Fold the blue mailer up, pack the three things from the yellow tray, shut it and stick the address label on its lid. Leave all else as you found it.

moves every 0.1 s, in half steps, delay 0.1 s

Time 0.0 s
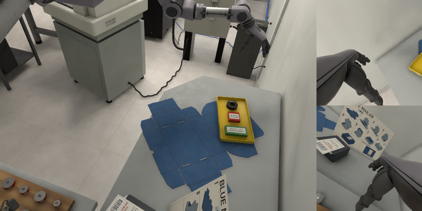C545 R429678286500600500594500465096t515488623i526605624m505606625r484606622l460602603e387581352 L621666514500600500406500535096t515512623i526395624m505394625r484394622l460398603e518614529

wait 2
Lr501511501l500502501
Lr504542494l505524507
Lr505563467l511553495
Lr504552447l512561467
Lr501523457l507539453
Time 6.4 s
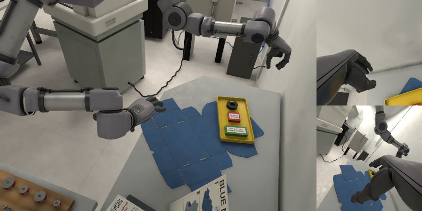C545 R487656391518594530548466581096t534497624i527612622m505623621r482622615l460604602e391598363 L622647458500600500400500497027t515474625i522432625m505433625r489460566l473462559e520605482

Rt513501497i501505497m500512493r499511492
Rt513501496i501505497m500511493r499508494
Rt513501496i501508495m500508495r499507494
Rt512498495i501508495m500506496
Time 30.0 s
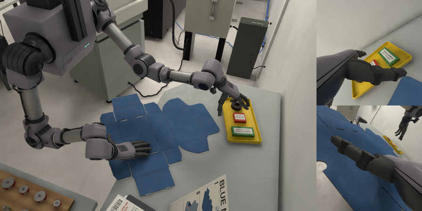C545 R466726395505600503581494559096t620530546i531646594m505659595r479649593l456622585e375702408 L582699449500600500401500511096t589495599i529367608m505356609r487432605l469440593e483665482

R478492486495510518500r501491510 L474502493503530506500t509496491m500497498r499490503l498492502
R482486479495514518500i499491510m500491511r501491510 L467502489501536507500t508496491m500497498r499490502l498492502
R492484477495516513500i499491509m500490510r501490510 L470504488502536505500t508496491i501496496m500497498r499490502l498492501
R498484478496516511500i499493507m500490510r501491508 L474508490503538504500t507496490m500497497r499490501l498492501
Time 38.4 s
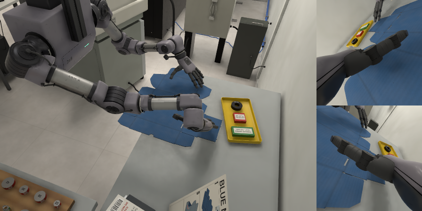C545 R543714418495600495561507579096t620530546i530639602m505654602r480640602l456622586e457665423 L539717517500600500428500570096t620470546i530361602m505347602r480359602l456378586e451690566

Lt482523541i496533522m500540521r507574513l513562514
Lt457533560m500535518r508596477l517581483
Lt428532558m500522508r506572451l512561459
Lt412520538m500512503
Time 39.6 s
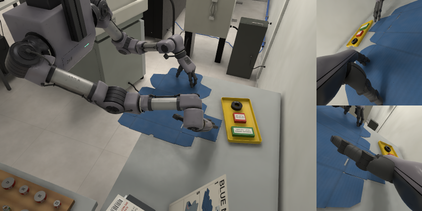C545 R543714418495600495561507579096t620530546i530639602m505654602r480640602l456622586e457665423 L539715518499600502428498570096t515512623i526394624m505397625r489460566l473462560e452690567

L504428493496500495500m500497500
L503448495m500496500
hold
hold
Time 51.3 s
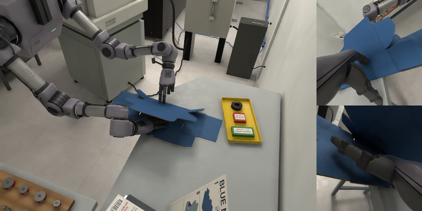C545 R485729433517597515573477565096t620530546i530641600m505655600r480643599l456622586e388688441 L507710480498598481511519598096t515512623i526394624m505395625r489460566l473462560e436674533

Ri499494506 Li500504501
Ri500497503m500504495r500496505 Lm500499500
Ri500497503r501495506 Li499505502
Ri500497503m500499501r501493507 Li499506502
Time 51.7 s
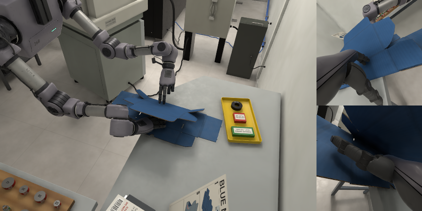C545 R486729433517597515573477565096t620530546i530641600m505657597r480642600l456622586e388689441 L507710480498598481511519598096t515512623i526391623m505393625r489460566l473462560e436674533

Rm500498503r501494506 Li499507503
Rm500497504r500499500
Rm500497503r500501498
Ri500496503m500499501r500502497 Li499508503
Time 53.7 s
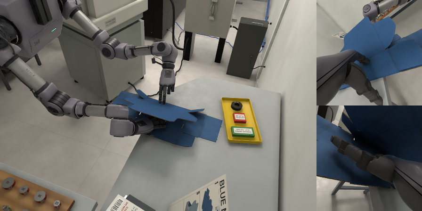C545 R486729433517597515573478565096t620530546i530641599m505655600r480643599l456622586e389688442 L507710480498598481511519598096t515512623i526395624m505394625r489460566l473462560e436674533

Ri500496504r501492508
Ri500496504r501494506
Rr501494506
Rr501493507
Rr501492508
Rr501491508 Li499505501
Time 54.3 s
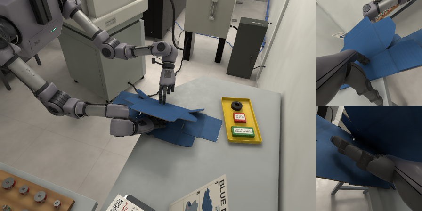C545 R486729433518597514573477565096t620530546i530640600m505654602r480641601l456622586e389688442 L507710480498598481511519598096t515512623i526395624m505394625r489460566l473462560e436674532

Rr501494506
Rr500496504 Lm500497500
Rr500497502 Li500503501
Rr500499500 Li500502500
Rr500500499
Ri500496504r500497502 Li500501500
Ri500496504m500499501r501495505
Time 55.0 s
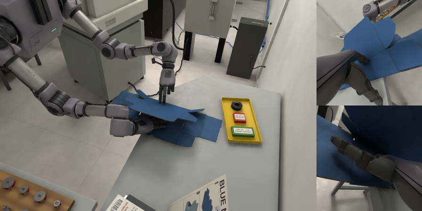C545 R486729433517597514573478565096t620530546i530641599m505654601r480642599l456622586e389689442 L507710480498598481511519598096t515512623i526395625m505394625r489460566l473462560e436674532

Rm500498502r501494506 Li500500499m500496500
Rr500497505 Li500499499
Rm500498503r500496505 Li500499499
Rm500498503r501495505 Li500498499
Rr501495504
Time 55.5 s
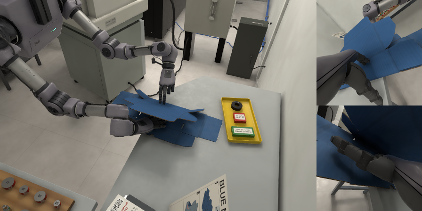C545 R486729433517597514573478565096t620530546i530641600m505654602r480642601l456622586e389688442 L507710480499598481511519598096t515512623i526395624m505393625r489460566l473462560e436674532

Rm500497503r500496504 Li500498498
Ri500496504r501495505 Li500497498
Rm500499501r501493506
Rm500499501r501494505
Ri500496504m500499500r501494505 Li500497498m500498501
Rm500500499r501493506 Li500496498
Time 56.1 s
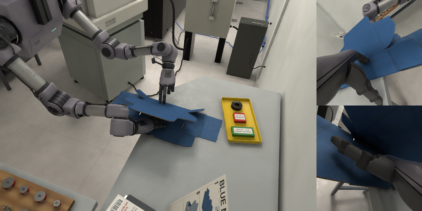C545 R486729433518597514573477565096t620530546i530640600m505653602r480641601l456622586e389689442 L507710480499598482511518598096t515512623i526393624m505392625r489460566l473462560e436674533

Rr501493507 Lm500499501
Rr501494506
Rr501496505
Rr501495506 L489510494i501495498
Rm500500501r501494506 L490488497m500500501
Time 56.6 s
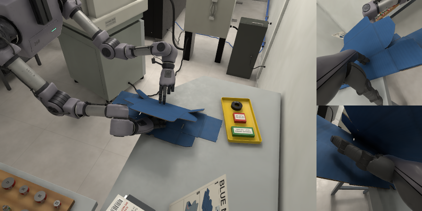C545 R486729433517597514573477565096t620530546i530640600m505653601r480642601l456622586e389688442 L507710480499598482511518598096t515512623i526393624m505392625r489460566l473462560e436674533

L499478515504494500500i501495497
Ri500496504r500498502 L510476540496490500500
L513488555487486500500m500501500
Rm500499501r500498501 L510502553478480502500i500499499
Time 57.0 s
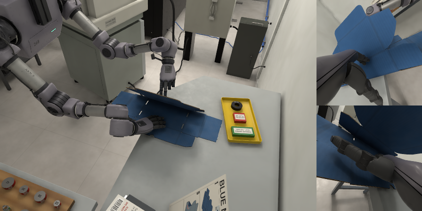C545 R485729433517598514573478565096t620530546i530641600m505654601r480643600l456622586e389689442 L508706485499598480506520598096t515512623i526392623m505392626r489460566l473462560e436676535

Ri500496504r500499500 L505516549472476501500i500499500
Rm500498502r500499500 L503524545474474497500i500501500
Ri500496504m500497503r501496504 L489520544479474497500
Rm500496504r501493507 L472510546485476499500i500501501
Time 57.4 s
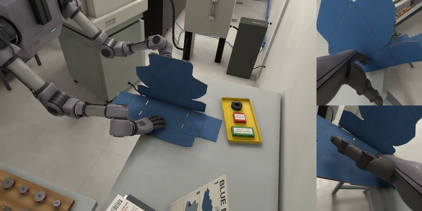C545 R485729433517598514573478565096t620530546i530641599m505654601r480643599l456622586e389688442 L510709495505593463488537592096t515512623i526393624m505393626r489460566l473462560e431685550

L447494551495478502500
Rm500496505 L424480552502478501500
Ri500496504m500496505 L412474552506478501500
Rr501496505 L412472552507478504500
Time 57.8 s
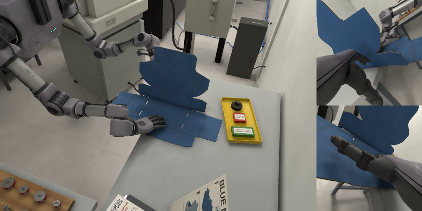C545 R485729433517597514573478565096t620530546i530641600m505653602r480642600l456622586e389688442 L497706506512592462473540588096t515512623i526396625m505393626r489460566l473462560e415695563

Rm500497504 L411472554507480504500
L415472551507482504500
Rm500498503r501494506 L440482535505486503500
Rm500499501 L476494514
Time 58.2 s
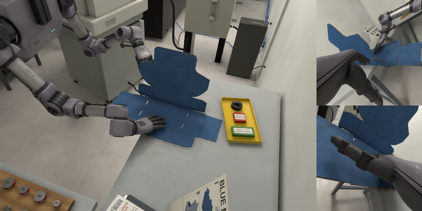C545 R485729433517597514573478565096t620530546i530641600m505653602r480642601l456622586e389688442 L479700517516594469459535584096t515512623i526396625m505393626r489460566l473462560e397700575

Rm500503495r501495505
Rm500504495r500496504
Rr500497502
Rm500504495r500498501
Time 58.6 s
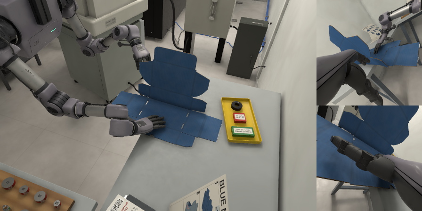C545 R485729433517597514573478565096t620530546i530641599m505655600r480643600l456622586e389689442 L478699518516594469458534584096t515512623i526396625m505393626r489460566l473462560e395700577

R495502502i500496504
R495478502i500496504m500499500r501494505
R496456503i500496504r501492507
R502444501i500497504r500497504
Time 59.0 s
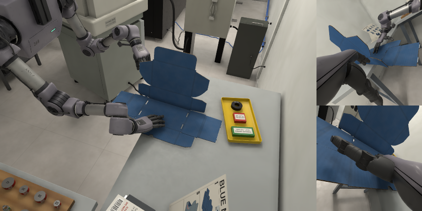C545 R484726433515598513573480565096t620530546i530638602m505656599r481639603l456622586e389688442 L478699518516594469458534584096t515512623i526396625m505393626r489460566l473462560e395700577

R503452499i500500501m500503496r500501500
R500474500i500502499m500504495r500504497
R497496501m500503496
Ri500502497m500500499
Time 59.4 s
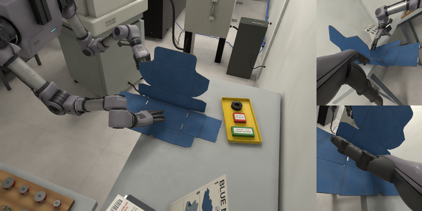C545 R485718433515598513573481565096t620530546i530639603m505657598r481639603l456622586e390687442 L478699518516594469458534584096t515512623i526396625m505393626r489460566l473462560e395700577

Ri500503497m500499502r500501499
Rm500497504
Ri500504496
R502500501i500501499
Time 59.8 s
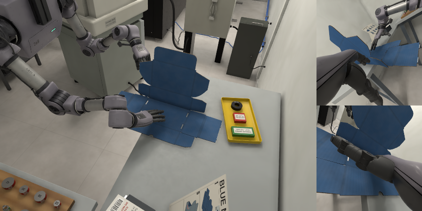C545 R484718433514598513573481565096t620530546i530641600m505655600r480640602l456622586e390687442 L478699518516594469458534584096t515512623i526396625m505393626r489460566l473462560e395700577

Rm500499500
R501500503m500500499
Rm500500499
Rm500501500
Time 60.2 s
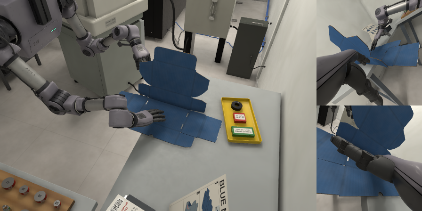C545 R485718433514598513573481565096t620530546i530641600m505653601r480640602l456622586e391687443 L478699518516594469458534584096t515512623i526396625m505393626r489460566l473462560e395700577

Rm500500501
Rt499494509i500497503m500498502
Rt487479535i498487512m500490509r502484511l501496504
Rt464468556i497476519m500475517r506440517l506471517
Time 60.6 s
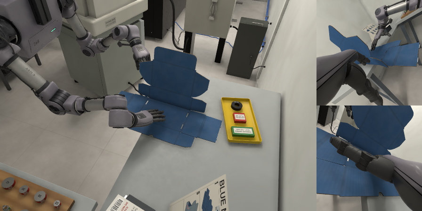C545 R485718433514598513573481565096t619527551i530639602m505651605r480640602l456622586e391687443 L478699518516594469458534584096t515512623i526396625m505393626r489460566l473462560e395700577

Rt435467560i497474518m500463517r508407489l515431508
Rt410478544m500464512r506421455l515424477
Ri498486506r503459451l510448457
Rt454498506i499492503r500491473
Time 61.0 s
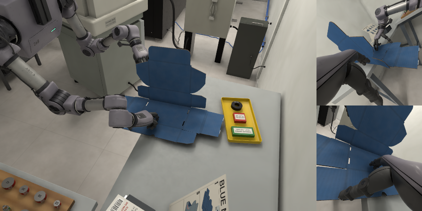C545 R485717433514598513573481565096t542488621i527612622m505612625r489542584l472545584e391687443 L478699518516594469458534584096t515512623i526396625m505393626r489460566l473462560e395700577

Rt480501500m500495501
Rt494500500r500500495l500500496
Rt501500500
hold
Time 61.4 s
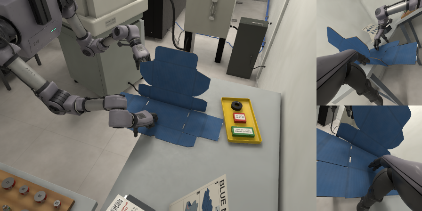C545 R485718433514598513573481565096t513487623i526606624m505606626r489540568l473538560e391687443 L478699518516594469458534584096t515512623i526396625m505393626r489460566l473462560e395700577

L501500503
R500494500 L501500528504490502500
R499484502 L501500557508476502500
R499480502 L502498567507468499500
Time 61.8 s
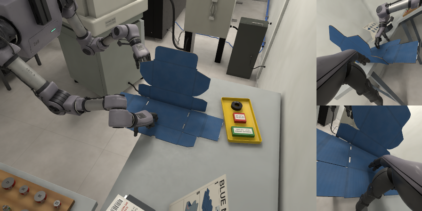C545 R485716433514598513573481565096t515488623i526606624m505606626r489540566l473538559e391687443 L478699522517595472453532582096t515512623i526396625m505393626r489460566l473462560e395700580

R499482502 L503498557503466499500
R501480498 L506498547499466497500
R501480498 L508498543497466496500
R500482500 L508498539497466496500
